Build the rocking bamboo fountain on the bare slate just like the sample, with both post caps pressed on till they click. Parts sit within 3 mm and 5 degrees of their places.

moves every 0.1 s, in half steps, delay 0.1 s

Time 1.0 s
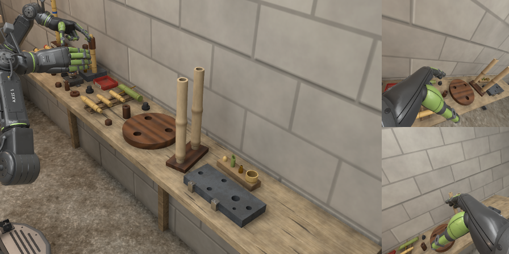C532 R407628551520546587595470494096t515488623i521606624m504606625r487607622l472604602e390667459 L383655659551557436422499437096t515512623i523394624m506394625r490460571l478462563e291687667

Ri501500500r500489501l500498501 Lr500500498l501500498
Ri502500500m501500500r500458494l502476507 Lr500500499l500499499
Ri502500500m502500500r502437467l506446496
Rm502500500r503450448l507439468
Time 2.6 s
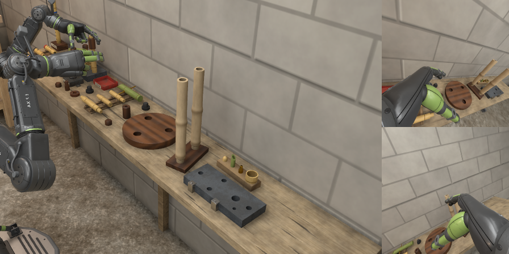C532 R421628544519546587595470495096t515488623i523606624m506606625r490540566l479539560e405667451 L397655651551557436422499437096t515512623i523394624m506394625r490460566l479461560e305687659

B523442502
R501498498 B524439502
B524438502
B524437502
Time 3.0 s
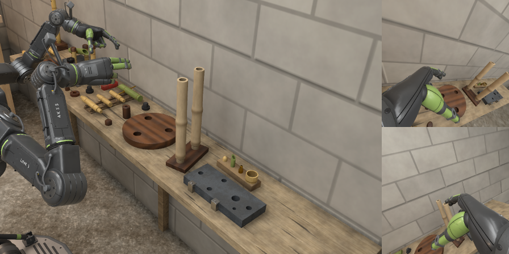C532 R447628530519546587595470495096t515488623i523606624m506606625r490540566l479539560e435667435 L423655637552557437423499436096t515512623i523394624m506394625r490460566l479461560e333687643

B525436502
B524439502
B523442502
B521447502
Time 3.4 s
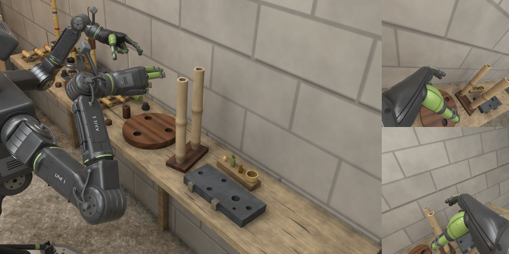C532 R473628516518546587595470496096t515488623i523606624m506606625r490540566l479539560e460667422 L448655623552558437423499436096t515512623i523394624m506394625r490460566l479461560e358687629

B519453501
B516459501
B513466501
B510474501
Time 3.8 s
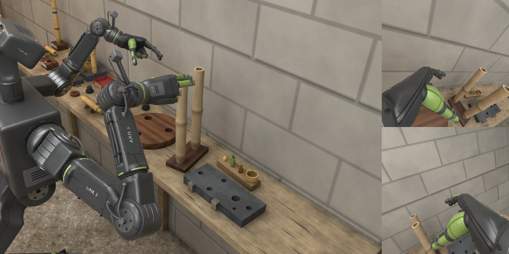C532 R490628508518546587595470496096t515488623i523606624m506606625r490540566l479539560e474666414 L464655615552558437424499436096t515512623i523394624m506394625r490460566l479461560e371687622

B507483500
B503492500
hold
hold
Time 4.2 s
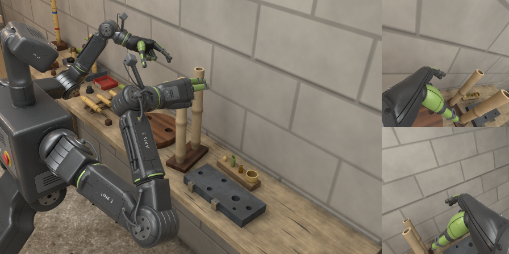C532 R498628503518546587595471496096t515488623i523606624m506606625r490540566l479539560e482666410 L472655610552558437424499435096t515512623i523394624m506394625r490460566l479461560e378687618

hold
hold
hold
hold
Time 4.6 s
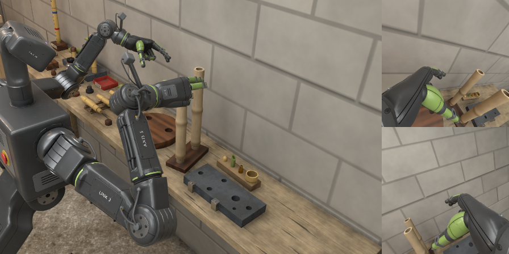C532 R496628504518546587595470496096t515488623i523606624m506606625r490540566l479539560e482667411 L471655611552557437424499435096t515512623i523394624m506394625r490460566l479461560e379687617

hold
hold
R506514506497498501500t500508501i500489501m500492500 L487500506501494503500t500492501i500511501m500508500
R520532514494498503500t500512501i500485501m500488500 L476504516500486507500t500488501i500515501m500512500
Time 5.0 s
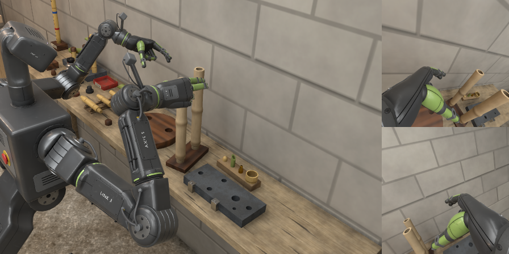C532 R497628504518546587595470496096t515488623i523606624m506606625r490540566l479539560e482667411 L471655611552557437424499435096t515512623i523394624m506394625r490460566l479461560e379687617

R536550521488496505500t500513501i501487500m500488500 L458512531501478510500t500487501i501513500m500512500
R546564525484494504500t500512500i501496500m500488500 L441518544502472513500t500488500i501511500m500512500
R552574526484494504500t500506500i500495500m500495500 L424522557501470514500t500487500i500512500m500512500
R556578526484494504500t500505500m500495500 L417524562501470514500t500488500i500512500m500512500
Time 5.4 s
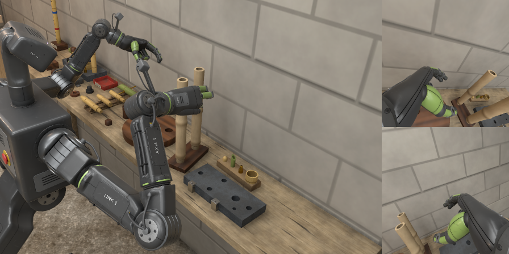C532 R504639508513553584596473502074t515502624i524590625m506592625r490540566l479539560e484676415 L464658617557562446435495425073t515498624i524412625m506408625r490460566l479461560e371687620

R559580526481496505500t500504500i500497500m500498500l500500499 L412526566501470514500t500488500i500505500m500512500
R559578526481496505500t500513500i500495500m500494499r500500498l500500498 L415526566502474513500t500496500i500505500m500505500
R560578524483498506500t500504500i500497500m500498500r500500499l500500499 L416526567502474513500t500497500i500503500m500505500
R562580525484498504500t500497500i500501500r500500501l500500501 L416526567502474513500t500501500i500501500m500501500
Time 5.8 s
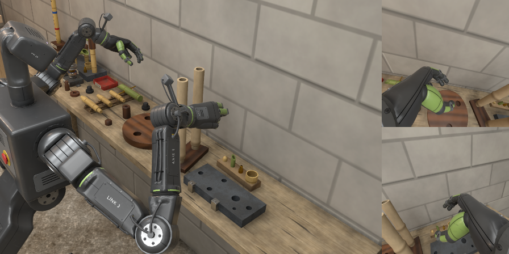C532 R517657513508565576597478509061t515510624i524586625m506587625r490540566l479539559e484684418 L446664632561568460453490412047t515484624i524422625m506422625r490460566l479461560e356688622

R561578522482498503500r500500501l500500501 L417526565502476513500t500492499i500504499m500505499r500499499l500500499
R563578523481498505500i500502500m500501500 L415526566502476513500t500498500i500501500m501501500
R561576522481498505500 L416526567502476513500t500493499i500504500m500504499r500500499
R563578523481500505500 L416526567500476512500t500502500i500499500m500499500r500500501
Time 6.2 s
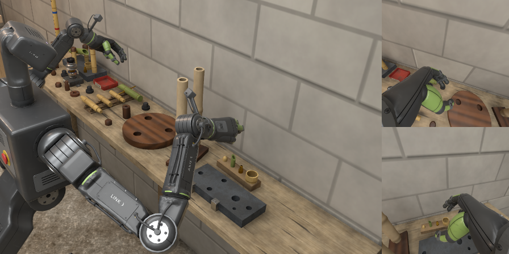C532 R531675518503575566598483514064t515508624i524586625m506586625r490540566l479539560e486687422 L428670647561574472472487405039t515480624i524426625m506426625r490460566l479461559e341687622

R564578522481500505500 L417526565500476512500r500500501
R564580522481500505500 L417526565502476513500
R562580521479502504500 L417526565502478513500
R562580521479502504500 L416526567503476511500
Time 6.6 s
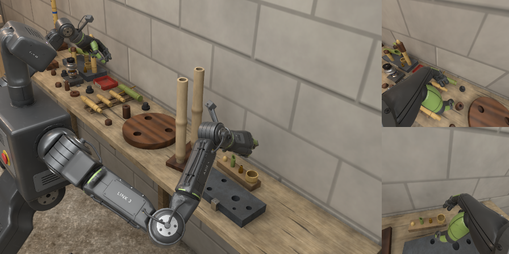C532 R547695523499585553598491517064t515507624i524586625m506586625r490540566l479539560e490693435 L409677664558580484493486401041t515481624i524425625m506425625r490460566l479461559e325684619

R560580519478502506500 L419526566503476511500
R556580519478502506500 L419526566502476513500
R546578520479504504500 L417526565502476513500
R531572518485504503500 L417526565502474513500
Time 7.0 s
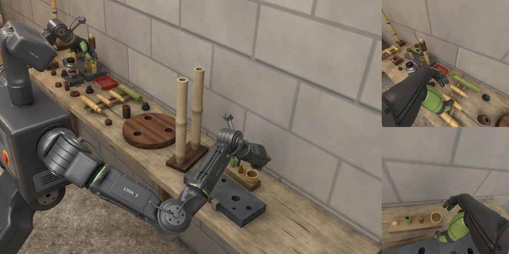C532 R558711527495591540598497517064t515507624i524586625m506586625r490540566l479539560e492695445 L393683678553584494509487401041t515482624i524425625m506425625r490460566l479461559e319682617

R514552515 L419526566502474513500
R503534511 L419526566502474513500
R500518504 L417526565502474513500
R500506500500500500500 L418526563502472513500
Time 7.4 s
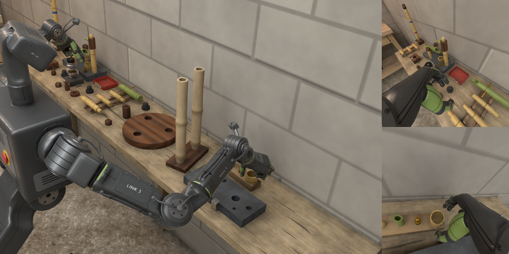C532 R562724530495594534599500516064t515507624i524586625m506586625r490540566l479539560e493698452 L376690693546589504528489405041t515482624i524425625m506425625r490460566l479461559e316680616

L420526564504470514500
L425526565503468515500
L435522555503468515500
L450516542504472514500
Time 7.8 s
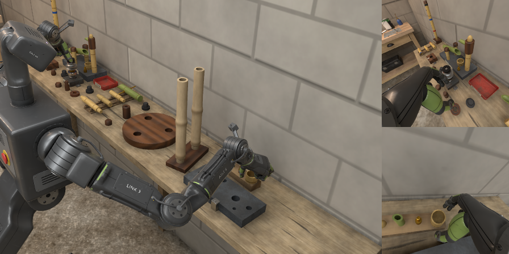C532 R562725531495594534599500516064t515507624i524586625m506586625r490540566l479539560e493698453 L358696708535593513548494413042t515482624i524425625m506425625r490460566l479461559e319679617

L468510527503478511500
L483502513502486508500
L494498503
L498498499502498501500
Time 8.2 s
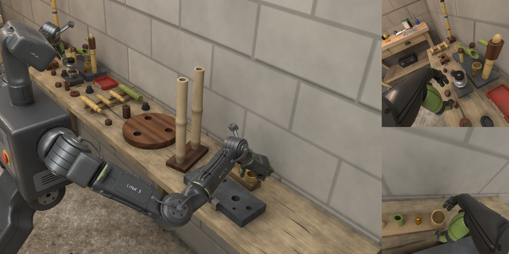C532 R562725531495594534599500516064t515507624i524586625m506586625r490540566l479539560e493698453 L350699715525595519562499422042t515482624i524425625m506425625r490460566l479461559e324679620

L499498497500498500500
hold
hold
hold
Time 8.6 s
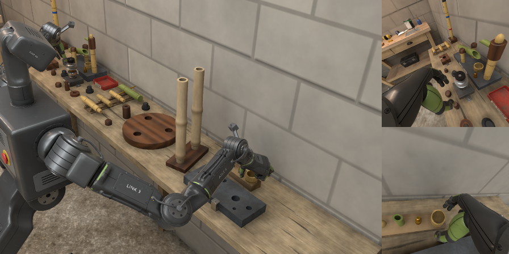C532 R562725531495594534599500516064t515507624i524586625m506586625r490540566l479539560e493698453 L349699716524595519563500423042t515482624i524425625m506425625r490460566l479461559e325679620

hold
R498496496 L500494496
hold
L498494496
hold
L499496497
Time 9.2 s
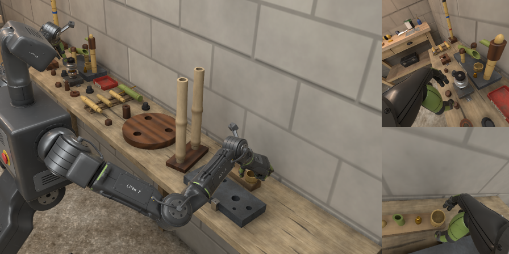C532 R562724531495594534599500516064t515507624i524586625m506586625r490540566l479539560e492698452 L349699715524595519563500423042t515482624i524425625m506425625r490460566l479461559e325679620

hold
R502506504t500503500i500499500m500498500
R507518511t500510500i500496500m500496500r500500498l500500498
R507526516t500504500i500498500m500498500r500500499l501500500
R504526514t500498500r500500501
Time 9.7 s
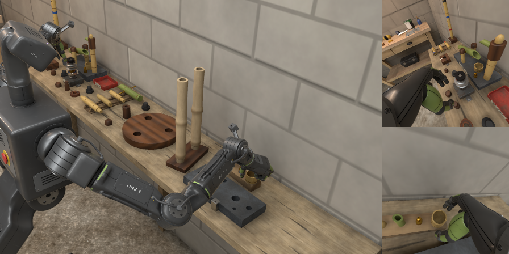C532 R563726532494594534599500516059t515511625i524585625m506585625r490540566l479539559e492699454 L349699715524595519563500423042t515482624i524425625m506425625r490460566l479461559e325679620

R500520507r500500501l500500501
R499510502t500497500
hold
hold
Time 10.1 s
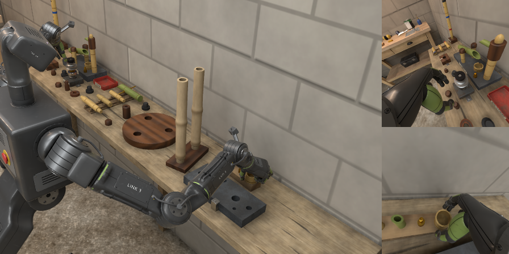C532 R563731534495594534599500516060t515510625i524584625m506584625r490540566l479539560e492700456 L349699715524595519563500423042t515482624i524425625m506425625r490460566l479461559e325679620

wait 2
Rt500505500i500495500m500495500
hold
Rt500505500i500495500m500495500
Rt500504500i500495500m500495500
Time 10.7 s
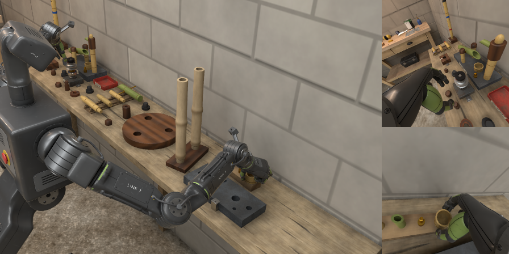C532 R563731534495594534599500516052t515513625i524580625m506580625r490540566l479539560e492700456 L349699715524595519563500423042t515482624i524425625m506425625r490460566l479461559e325679620

Rt500504500i500495500m501500500
Rt500504500i500495500m500501500
Rt500499500i500495500
Ri500495500
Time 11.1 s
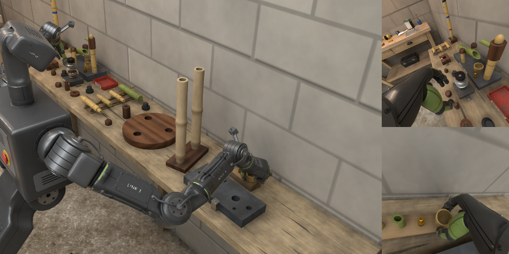C532 R563731534495594534599500516045t515517625i524574625m506580625r490540566l479539560e492700456 L349699715524595519563500423042t515482624i524425625m506425625r490460566l479461559e325679620

Rt500501500i500499500m500499500
Rt501509499i500498499m500496499r500500499l500500499
Rt501516497i499495498m500493498r500500497l501500497
Rt501518497i499491498m500491498
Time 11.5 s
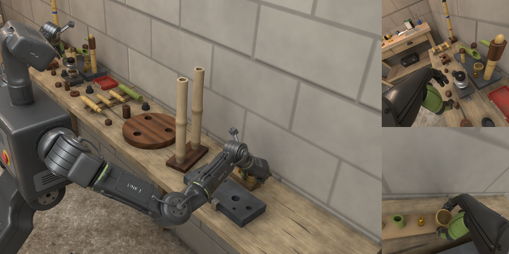C532 R563731534495594534599500516043t515518624i524572625m506579625r490540565l478539559e492700456 L349699715524595519563500423042t515482624i524425625m506425625r490460566l479461559e325679620

Rr500500497l501501497
Ri499490498m500490498r500500497l501500497
Rl500500498
Rt503517497i499491498m499491498r500500497l500500498
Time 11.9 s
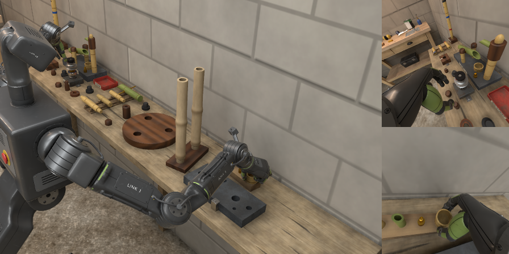C532 R563731534495594534599500516041t514519624i524571625m507578625r490540561l479539555e492700456 L349699715524595519563500423042t515482624i524425625m506425625r490460566l479461559e325679620

hold
Rr500500497l500501498
hold
hold
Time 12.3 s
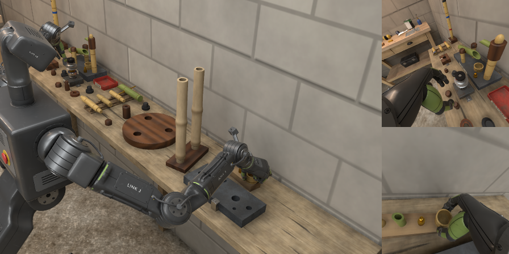C532 R563731534495594534599500516041t514519624i524571625m506578625r491540558l479540553e492700456 L349699715524595519563500423042t515482624i524425625m506425625r490460566l479461559e325679620

Rr499501499l500501499
hold
hold
Rr500501499l500501499
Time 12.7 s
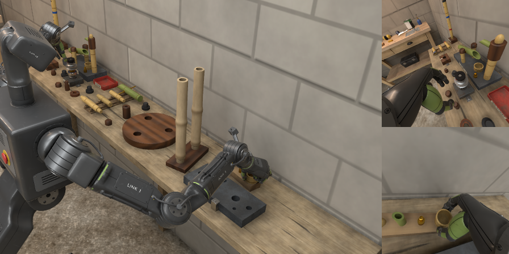C532 R563731534495594534599500516041t515518624i524571625m506577625r490541557l478541552e492700456 L349699715524595519563500423042t515482624i524425625m506425625r490460566l479461559e325679620

hold
hold
R499486497r500502499
R499470497
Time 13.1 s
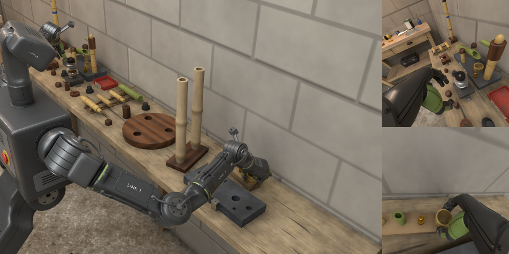C532 R563731534494594534599500516041t515519624i524571625m506577625r490542556l478542551e492700456 L349699715524595519563500423042t515482624i524425625m506425625r490460566l479461559e325679620

R491458492503494499500
R479458485503486499500
R465468461500480500500
R452480439499476502500t502517497i499488498m500494499e490486419
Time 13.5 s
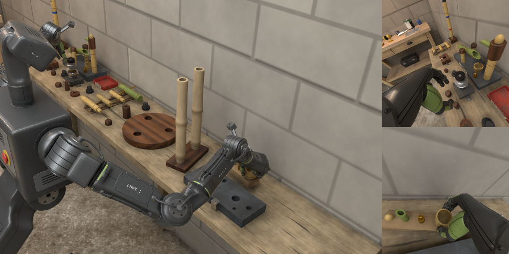C532 R559722531492594534597499525038t515520624i524572625m506573624r490543556l478542551e492698450 L349699716524595519563500423042t515482624i524425625m506425625r490460566l479461559e324679620

R448492423500476504500 L500496496
R454494417500480504500
R462498422500484504500
R472500430499486506500
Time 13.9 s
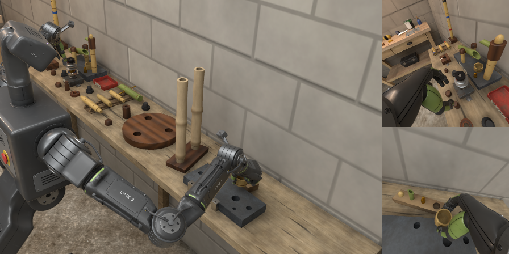C532 R549721516486594532593501537038t515520624i524572626m506572625r490543556l478542551e489695435 L349699715524595519563500423042t515482624i524425625m506425625r490460566l479461559e324679620

R481508449498490503500m500497499
R491514469499496502500t502512498i498491498m500499500
R494512483499498502500
R498504492
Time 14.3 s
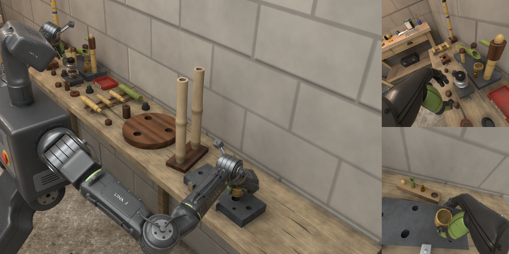C532 R546723507482594530590503543039t515519624i524572626m506573625r490543556l478542551e485691424 L350699715524595519563500423042t515482624i524425625m506425625r490460566l479461559e325679620

Ri499490498
hold
hold
hold
hold
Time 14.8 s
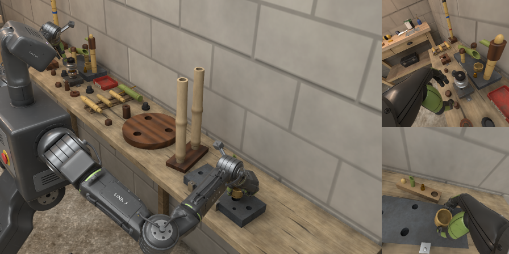C532 R546724507482594529590504543039t515519624i524572626m506573625r490543556l478542551e485691423 L350699715524595519563500423042t515482624i524425625m506425625r490460566l479461559e325679620

R499500497
R498504499502500497500
R498506499502500492500
R498508499501500491500
R499508497500500493500
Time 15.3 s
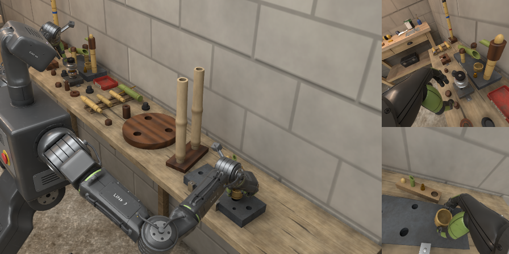C532 R546725507485594530590501543039t515519624i524572626m506573625r490543556l478542551e484691422 L350699715524595519563500423042t515482624i524425625m506425625r490460566l479461559e325679620

R499508497500500496500
R499508497
R499508497
R498510499
